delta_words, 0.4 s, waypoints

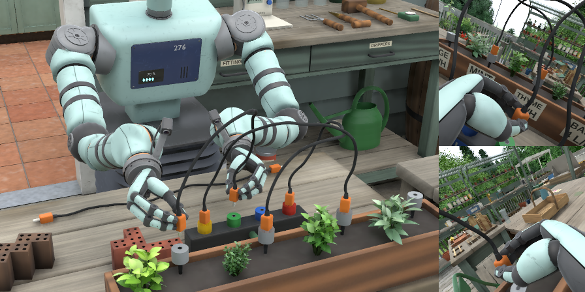R -65 506 818, 75 29 -59, -61 -3 -79, 11, tips 13 24 105, 20 49 106, 6 47 106. L 38 578 1035, -42 33 -84, -89 3 46, 11, tips 13 -26 104, 19 -50 105, 5 -49 105. Camera 684, 0 42 91, 100 -1 0

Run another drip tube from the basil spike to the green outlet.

R down 18 near 2 tipaway 0 close 11t501517495i498492497m499491496 L down 18 near 2 tipnear 1 tipright 1 close 11t501485495i499507498m500509496
